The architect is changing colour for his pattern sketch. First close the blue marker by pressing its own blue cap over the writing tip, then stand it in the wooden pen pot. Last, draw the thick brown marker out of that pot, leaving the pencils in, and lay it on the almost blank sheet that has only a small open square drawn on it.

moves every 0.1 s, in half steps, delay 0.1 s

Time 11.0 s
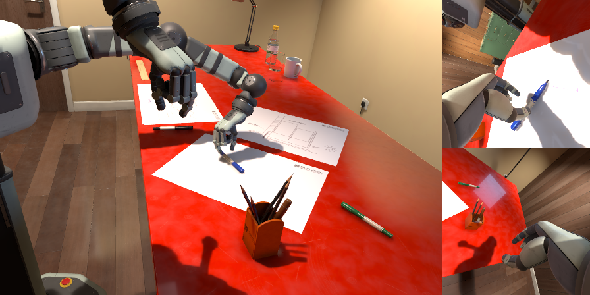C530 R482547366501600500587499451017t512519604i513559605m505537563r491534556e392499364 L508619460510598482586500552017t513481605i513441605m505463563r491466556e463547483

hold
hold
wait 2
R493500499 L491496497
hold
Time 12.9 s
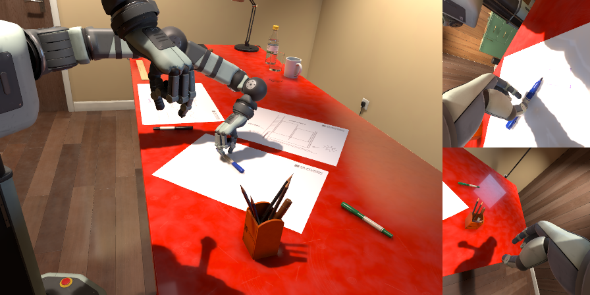C530 R482547365501600500587499451017t512519604i513559605m505537563r491534556e392499364 L509622460511598482586500552006t513474603i513446604m505463561r492466555e463550483

L496508499
L494508497
L494508497
L494508500t500501500
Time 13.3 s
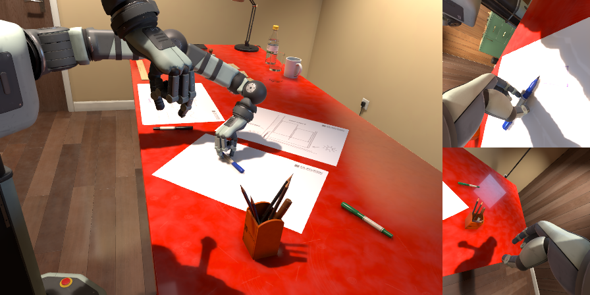C530 R482547365501600500587499451017t512519604i513559605m505537563r491534556e392499364 L509624460511598482586500552012t512478605i513443606m505464562r491466556e464552482

L496508499
L496498499
Li500499500
L497498500
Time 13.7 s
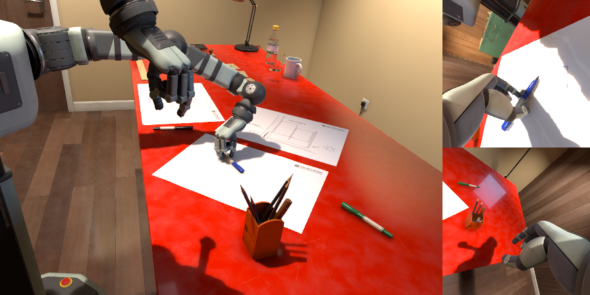C530 R482547365501600500587499451017t512519604i513559605m505537563r491534556e392499364 L509625460511598482586500552012t512478604i512443605m505464562r491466556e464552482

hold
hold
hold
Lt500498500i500503500
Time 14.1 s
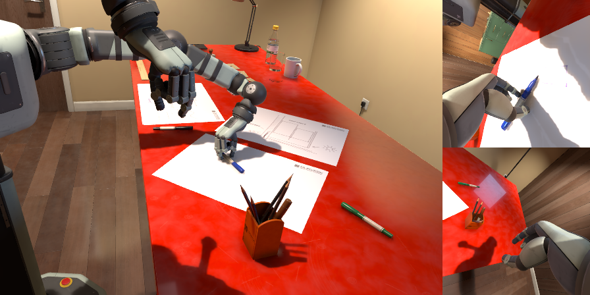C530 R482547365501600500587499451017t512519604i513559605m505537563r491534556e392499364 L509625460511598482586500552013t512478604i512443605m505463562r491466556e464552482

Lt500495500i500505500
L496498499
L496500499t501496500i501506500
Lt501496500i501506500
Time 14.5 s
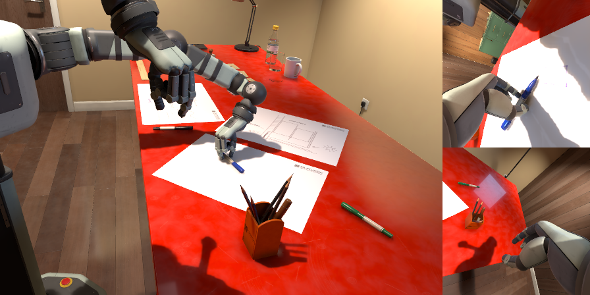C530 R482547365501600500587499451017t512519604i513559605m505537563r491534556e392499364 L509625460511598482586500552006t512474604i513447606m505463562r491466556e464552482

L496500499501500501500t500496500i501506500
Lt500496500i501507500
Lt500499500i501504499
Lt500494498i501509497m500500499r500500499
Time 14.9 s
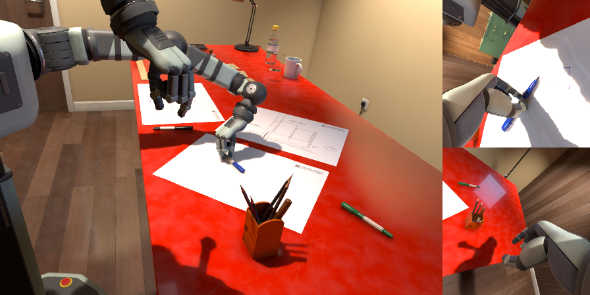C530 R481547365501600500587499451017t512519604i513559605m505537563r491534556e392499364 L509624460510598482586501552002t513472605i513450607m505463562r491466556e464552482

L494500500t501488496i502514495m500500497r500500497
Lt501486496i502515495
Lt501487496i502514495m500500497
Lm500500497r500500498
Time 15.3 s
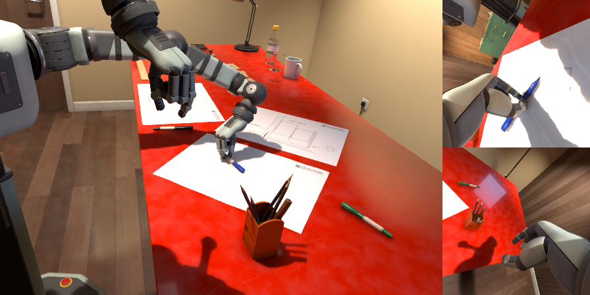C530 R482547365501600500587499451017t512519604i513559605m505537563r491534556e392499364 L509625460510598482586501552001t512471605i513452606m505463559r491466553e464552482

Lt501487496r500500498
Lt501488496m500500497r500500498
R496500499 L496494499t501487496r500500498
R496506496501500499500 L496478499m500500497r500500498
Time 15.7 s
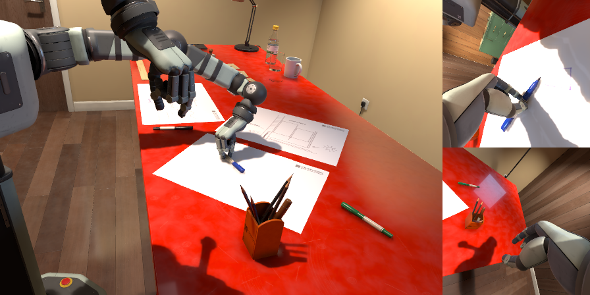C530 R482547365501600500587499451017t512519604i513559605m505537563r491534556e392499364 L509624460510598482586501552001t512471605i513452606m505463556r492466551e464552482

R496514496504498499500 L496460496499498499500t501489497i502511496r500499498
R494522492506498497500 L493452485500490497500t501493498i502508498r500499498
R493530487506498497500 L488456466501478499500i501508498r500499499
R494540486507498496500 L482474441500460500500m500500501r500499500
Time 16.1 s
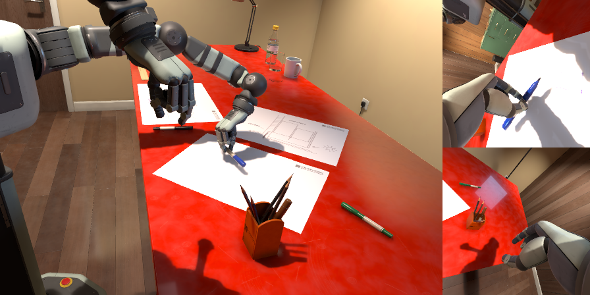C530 R481552364502600503588500452017t512519604i513559605m505537563r491534556e391499357 L508616457512598484581500559002t512472605i514452606m505463554r491465548e463543482

R497546483508498497500 L481490425499446501500
R497550483510496496500 L481494420500440500500r500500501
R496552482511496494500 L482496421500438500500t501491498i502510497
R494554483511496494500 L484498422499438499500t501490497i502511496e480434444
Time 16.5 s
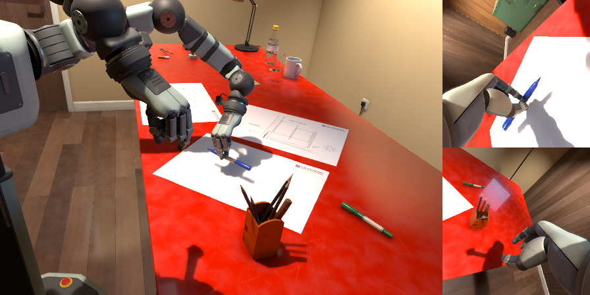C530 R482563361505599511589500454017t512519604i513559605m505537563r491534556e391502346 L505614440517598490548500588002t512472605i513452606m505463555r491465549e462525467

R493552485510496496500 L482498424499438499500t501491498i502509497m500500499r500500499e477442449
R494552486510498496500 L482498424500438500500t501490497i501510496r500499499e475450445
R496552484510498496500 L482498421501440499500t501491497i501509497e474458441
R497554483511496494500 L484498420501440499500t501492498i501508498
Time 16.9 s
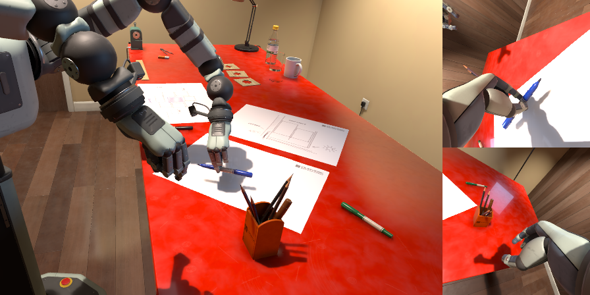C530 R481575358508598518590501456017t512519604i513559605m505537563r491534556e392507337 L502615424520598500503500600002t512472605i513452606m505463555r491464548e456513455

R497554480511496494500 L485496418499438499500i501507498m500500501r500500501
R496554482510496496500 L484496417499438499500
R496552484510496496500 L484496420499440499500r500501501
R496552484511496494500 L485496421499440499500
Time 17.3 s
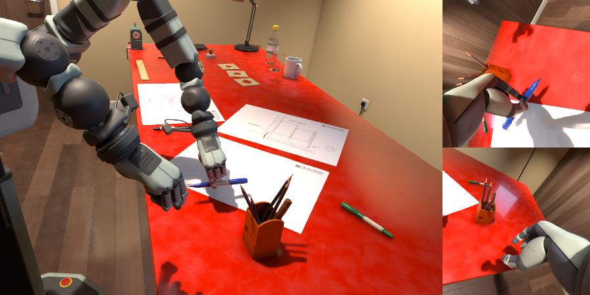C530 R481585355511596525591501458017t512519604i513559605m505537563r491534556e392513330 L499615408518598508463499593002t512472605i513452606m505463555r491464549e450508444

R497550483511496494500 L485496421500438500500
R497550483510498496500 L485496421500438500500i501509497
R496546484510498496500 L486496422500440497500t501490497i502510496e460518421
R497542489507496496500 L488498427500442497500t501492498i501508497e480528444
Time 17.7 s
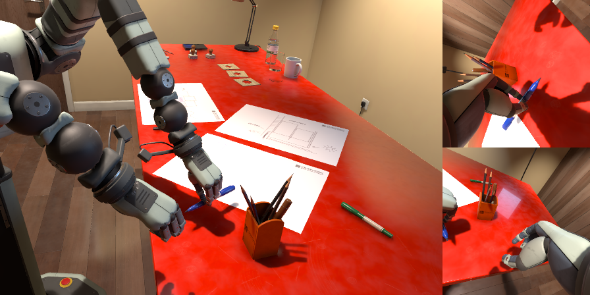C530 R481598351514593534592501461017t512519604i513559605m505537563r491534556e391523321 L495614389512598517422499563002t512472605i513452606m505463555r491465549e437508419

R497536492507496496500 L489504439500448500500e498536459
R500528494506498497500 L494522463500464500500i501507498e515544473
R499522496504500499500 L496536482499480499500e525546483
R499516499503498497500 L499538496499492499500e530542495
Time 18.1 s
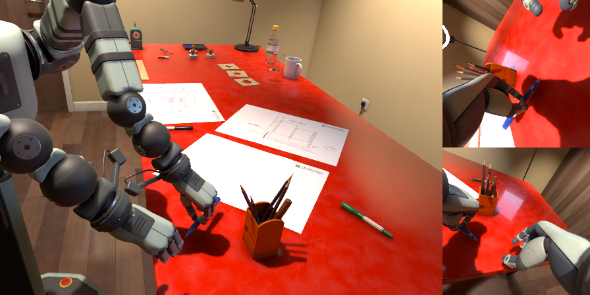C530 R481605348515591538593500462017t512519604i513559605m505537563r491534556e391528317 L493619379507598520408499538002t512472605i513452606m505463556r491465549e438516413

R500510500 L500528503e527532504
R499504501 L499514504e516518504
L497502503500500500500
hold
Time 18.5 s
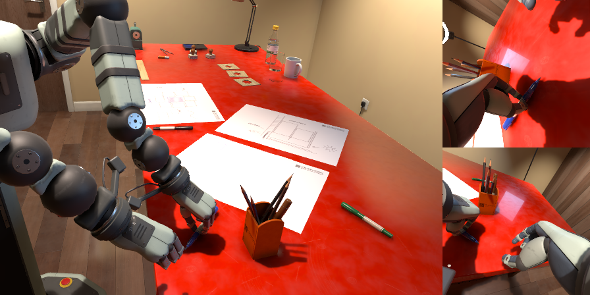C530 R481607348516591539593500463017t512519604i513559605m505537563r491534556e391530317 L493623379507598519407500537002t512472605i513452606m505463556r491465549e442519414

L499498501
hold
hold
R500498503 L501500504
L503500506
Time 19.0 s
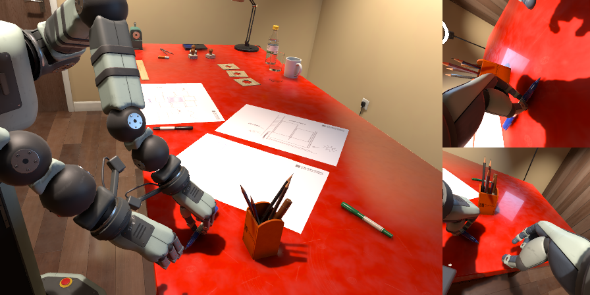C530 R481607348516591539593500463017t512519604i513559605m505537563r491534556e391530317 L493623379507598520407499537002t512472605i513452606m505463556r491465549e442520414

R499498504
hold
hold
hold
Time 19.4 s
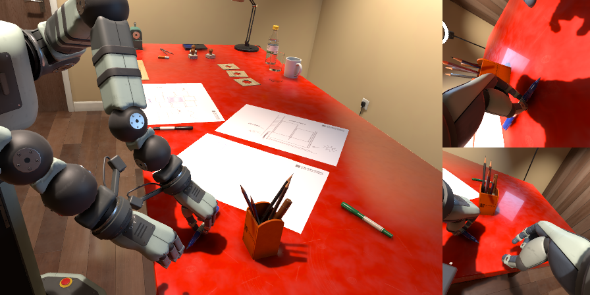C530 R481607349516591539593500463017t512519604i513559605m505537563r491534556e391530317 L494623379507598520407500537002t512472605i513452606m505463556r491465549e442520414

L497500503
L499504501
L499508501
L499508501
L499508501
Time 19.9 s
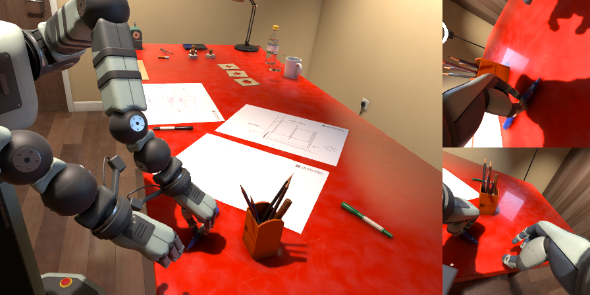C530 R481607349516591539593500463017t512519604i513559605m505537563r491534556e391530317 L494625379507598520407499537002t512472605i513452606m505463556r491465549e442521414

L499506501
L497498503t501491497i501509497
hold
Lm500500499r500500499
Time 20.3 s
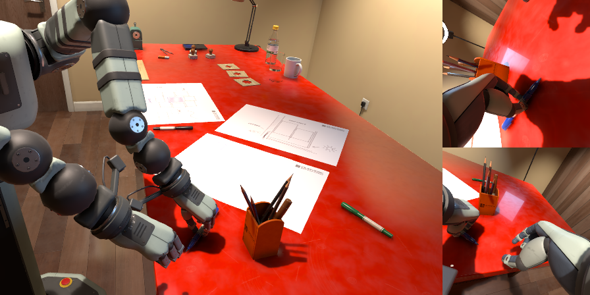C530 R481607349516591539593500463017t512519604i513559605m505537563r491534556e391530317 L494625379507598520407500537002t512472605i513452606m505463556r491465549e442521414

hold
hold
hold
L499496501t501492498i501507498
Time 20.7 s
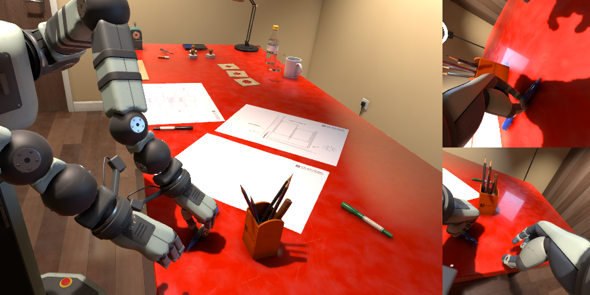C530 R481607349516591539593500463017t512519604i513559605m505537563r491534556e391530317 L494625379507598520407500537002t512472605i513452606m505463555r492465549e442521414

Lt501494498i501506498
L499496501t500498500i500502500
Lt500501500i500500499
Li500499500
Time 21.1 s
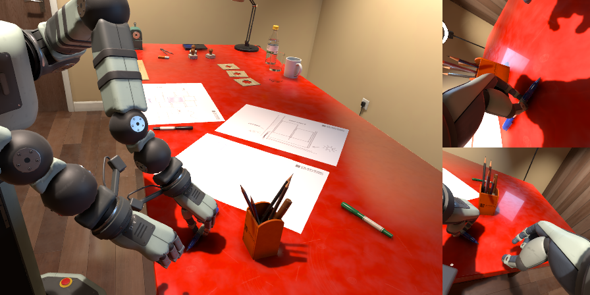C530 R481607349516591539593500463017t512519604i513559605m505537563r491534556e391529317 L494625379507598520407500537003t512473605i513451606m505463555r492465549e442521414

Lt500501500
Li500499500
Lt500503500i499497500
Lt500506499i499493499m500500502r500501502
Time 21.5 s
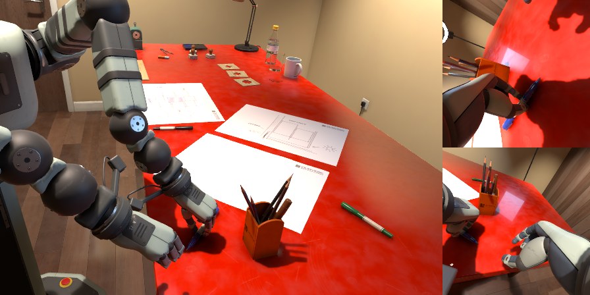C530 R481607349516591539593500463017t512519604i513559605m505537563r491534556e391529317 L494625379507598520407500537005t512474605i513450606m505463555r492465549e442521414

Lt500508499i499490499r500501504
Lt501510499i500489499m500502504r500501505
Lt501507500m500502504r500500504
Lt500503500i500496500r500500503
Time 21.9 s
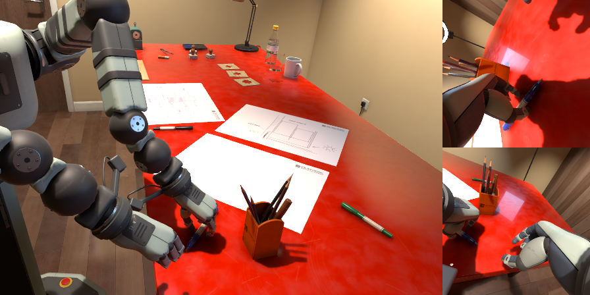C530 R481607349516591539593500463017t512519604i513559605m505537563r491534556e391530317 L494625379507598520407500537020t513484604i513439605m505465558r492466553e442521414

Lm500499504r500500502
Lt500499500
L499496501
L499484501
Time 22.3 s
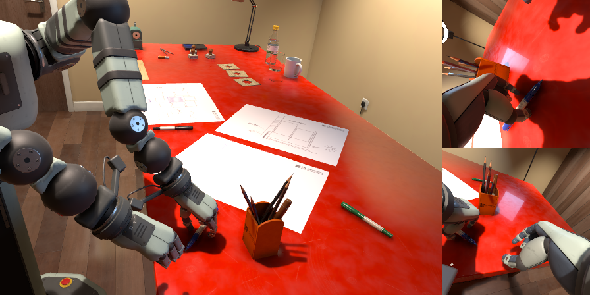C530 R481607349516591539593500463017t512519604i513559605m505537563r491534556e391530317 L494625379507598520407499537021t512484604i512437605m505464562r492466555e442521414

L497472503499500501500
L499470507492500503500
L502476513483500506500
L504488521477500509500
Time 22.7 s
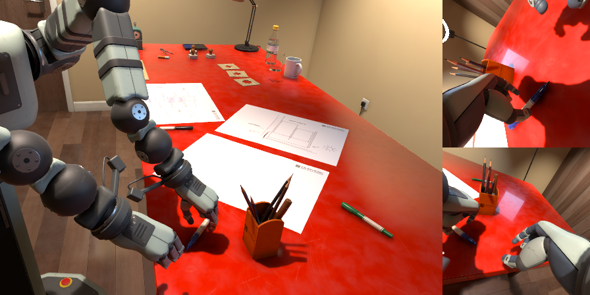C530 R481607348516591539593500463017t512519604i513559605m505537563r491534556e391530317 L494619380505599513407499537021t512484604i512437605m505464562r492466555e443515419

L509496525472500512500
L509498525469500512500
L506498523469500512500
L504498521473500510500
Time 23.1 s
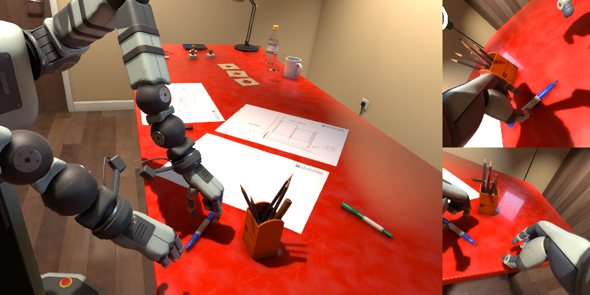C530 R481607349516591539593500463017t512519604i513559605m505537563r491534556e391530317 L495618384497600494407499537021t512484604i512437605m505464562r492466555e449513430

L503498517477500509500
L502498513483500506500
L500500508489500503500
hold
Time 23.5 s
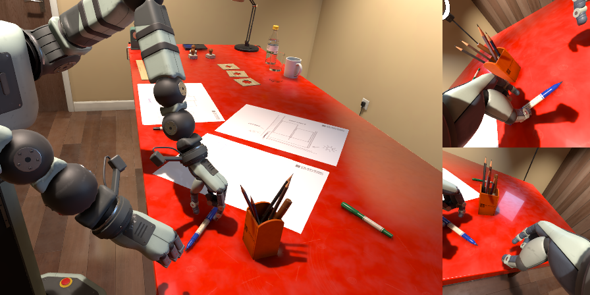C530 R481607349516591539593500463017t512519604i513559605m505537563r491534556e391530317 L496618387491597478407500537021t512484604i512437605m505464562r492466555e455515444

hold
L497498500
hold
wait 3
L497498500
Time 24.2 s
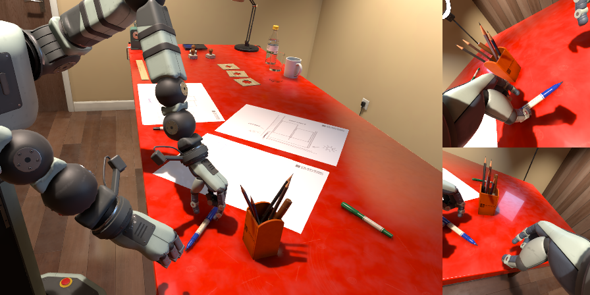C530 R481607349516591539593500463017t512519604i513559605m505537563r491534556e391530317 L496618387491597478407500537021t512484604i512437605m505464562r492466555e455515444

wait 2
R503502520 L499498504493500504500
R510506541500502500500 L502500513485502507500
R519512566500504500500 L506504523475502509500
R526516585500506500500 L510504530468504513500
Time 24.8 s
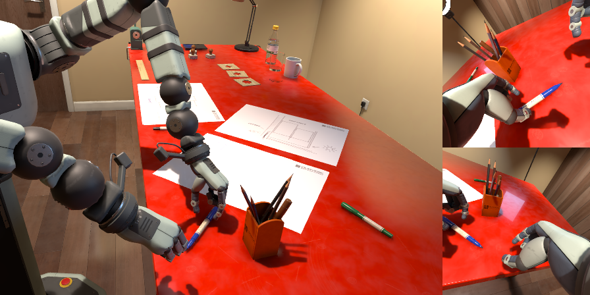C530 R484608356516591539592500462017t512519604i513559605m505537563r491534556e396530322 L497618388486594468407500538021t512484604i512437605m505464562r492466555e458517452

R528520592500506500500 L510506532461504517500
R526522585500504500500 L509506534458504517500
R522528566500502500500 L507504527463504515500
R515532548500502500500 L504504521470502510500
